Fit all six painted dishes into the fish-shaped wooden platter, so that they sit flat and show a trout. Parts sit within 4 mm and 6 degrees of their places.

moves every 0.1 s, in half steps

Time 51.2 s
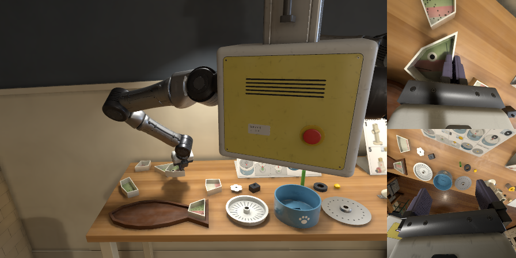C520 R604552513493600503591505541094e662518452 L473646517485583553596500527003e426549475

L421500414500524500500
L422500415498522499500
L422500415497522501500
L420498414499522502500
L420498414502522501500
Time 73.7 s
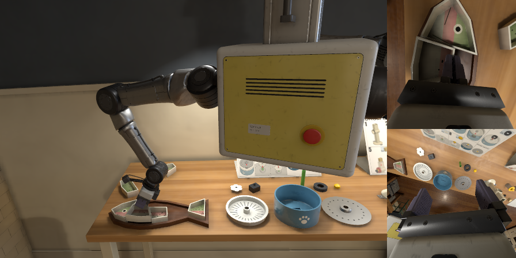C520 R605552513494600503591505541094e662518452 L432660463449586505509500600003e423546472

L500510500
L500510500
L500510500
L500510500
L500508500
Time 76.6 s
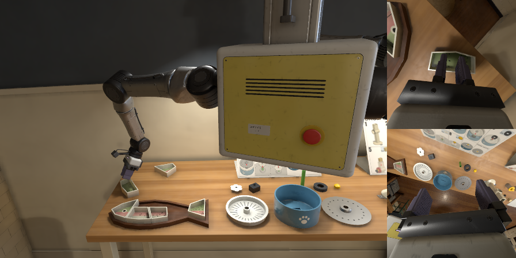C520 R604552513493600503591505541094e662518452 L406650508454585474451500587021e427540479

L461508567499470502500e490630438
L467514557499474502500e515624467
L475520546499480502500
L486522529499490502500
L495518513
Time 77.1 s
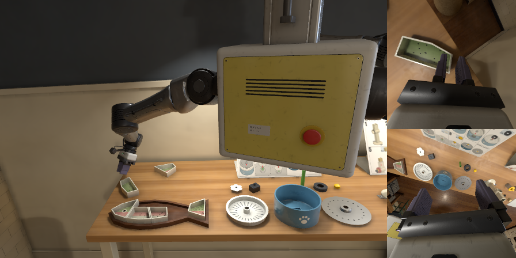C520 R605552513494600503591505541094e662518452 L398653522461585464433501574021e430567473

L499512502501500503500
hold
hold
hold
hold
L501514503
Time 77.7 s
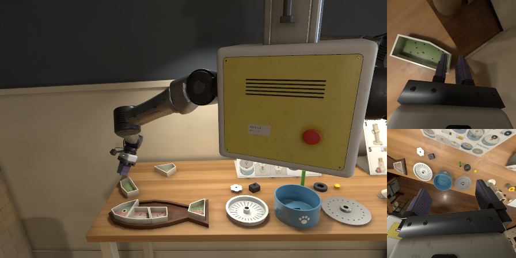C520 R605552513494600503591505541094e662518452 L398655522460585465433500574021e431569473

L501530503
L502540501
L500538500500500500492
L499532502
L500522500
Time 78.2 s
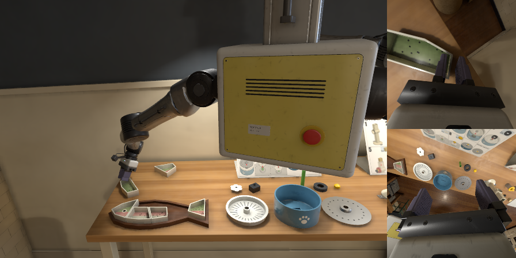C520 R605552513494600503591505541094e662518452 L398664523461585465433500574021e437578476

L501512498
hold
hold
L499498502500502500486
hold
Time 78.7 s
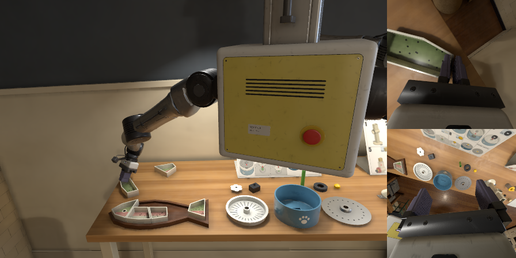C520 R605552513494600503591505541094e662518452 L398665523460585465433500575005e438579476

hold
hold
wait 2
L498478499
L498454499
L507432492500512500500e444406488
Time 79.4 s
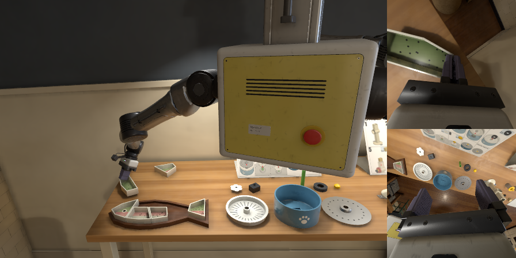C520 R605552513494600503591505541094e662518452 L398661522460585465434499575003e435575474

L522426483500526500500e441360502
L536440466498540499500e460344521
L550460455498550499500e488352540
L555478449497556498500e511380548
L555486449497558498500e522412545
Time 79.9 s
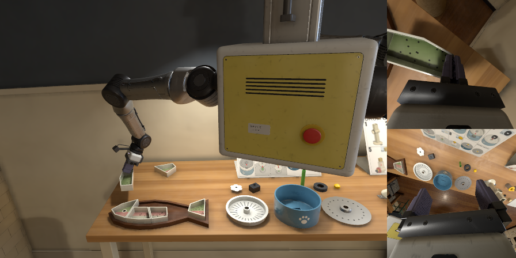C520 R605552513494600503591505541094e662518452 L408647514449585484467498594003e427538480

L555492449497556498500e523438536
L557494450498556499500
L556498452498556499500
L555500453497558501500
L555500453499558502500
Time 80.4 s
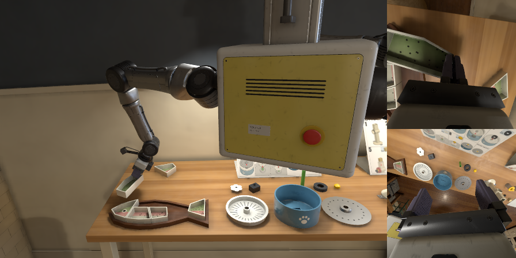C520 R605552513494600503591505541094e662518452 L423646501448585511520500598003e431528486

L557500454500556500500
L558500453498556499500
L558498453498558499500
L558500453500558500500
L558502453500556500500
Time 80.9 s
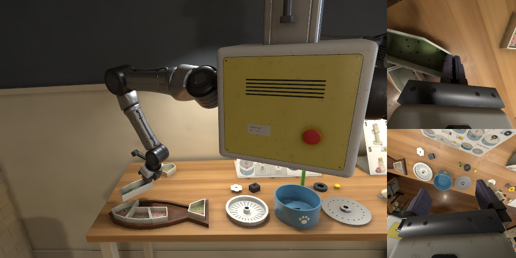C520 R605552513493600503591505541094e662518452 L439646488461585536568500574003e429531483

L558502453499556502500
L559504451499558502500
L559510451500556500500
L557514450500554500500
L548518458500546500500
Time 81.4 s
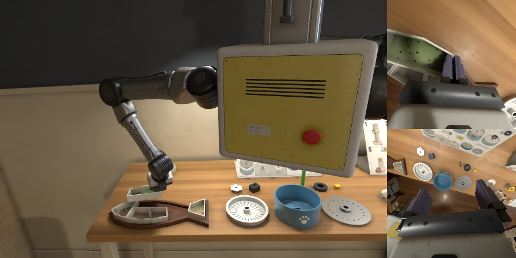C520 R605552513493600503591505541094e662518452 L455649475485585551596500529003e425541476

L536522470500534500500
L519522483500520500500
L509518493499508502500
L501512498499502502500
hold
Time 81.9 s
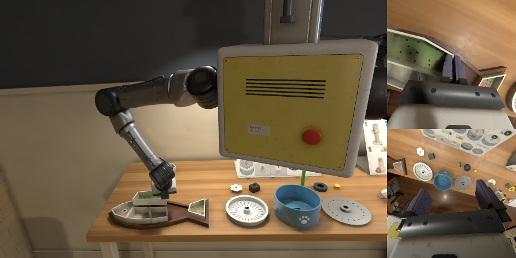C520 R605552513494600503591505541094e662518452 L460654470494585553599500512003e423548470

hold
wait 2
L500500500
L500502500
L502506501501500503500
L499508502
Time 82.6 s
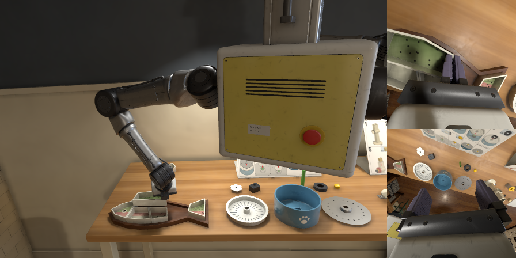C520 R605552513493600503591505541094e662518452 L460655470493585552599500512003e422548469

L500510500
L500510500
L500510500
L500510500
L499510502
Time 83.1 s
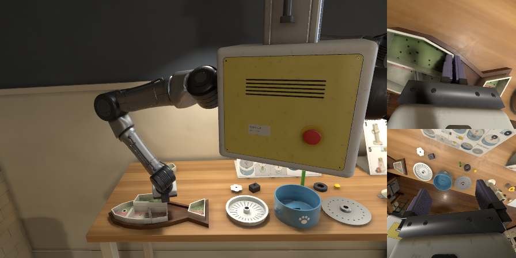C520 R605552513494600503591505541094e662518452 L460658470493585553599501512003e422551467

L500510500
L500510500
L500510500
L498510499
L498510499
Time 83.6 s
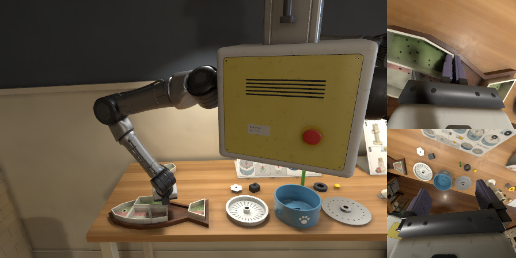C520 R605552513494600503591505541094e662518452 L460661470493585553599501512003e422554465

L498510499
L500510500
L500508500
hold
hold
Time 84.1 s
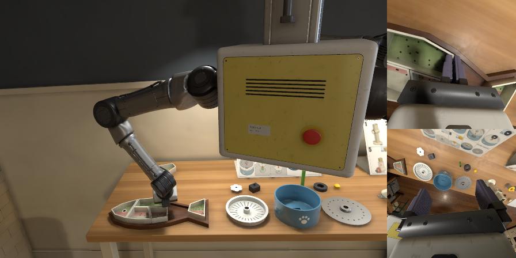C520 R605552513494600503591505541094e662518452 L460663470493585553599501512003e422556463

L499502502500500500518
hold
hold
hold
L500500500
hold
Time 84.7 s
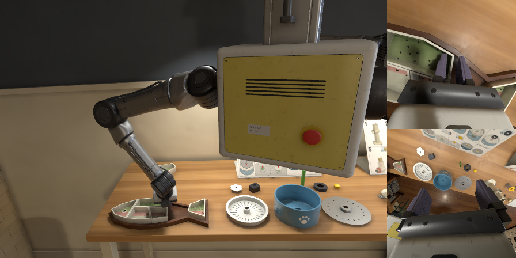C520 R605552513493600503591505541094e662518452 L460663470493585553599501512021e422556463

hold
hold
L500478500
L500456504500496500500
L493446531500484500500
L489450558500470500500
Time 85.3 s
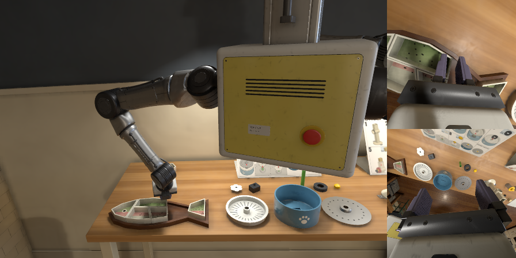C520 R604552513494600503591505541094e662518452 L459654474489585552598501520021e423549469

L486462582500456500500
L485478593498448499500
L485490598498446499500
L485496598500446500500
L485498598500446500500
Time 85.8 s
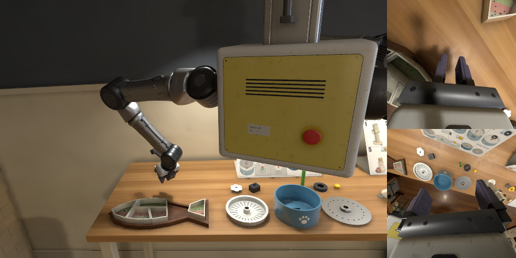C520 R605552513494600503591505541094e662518452 L455650500467585540577500563021e426542477

L486498596500446500500
L487500594500446500500
L487500594500446500500
L487500594500446500500
L486500596500444500500
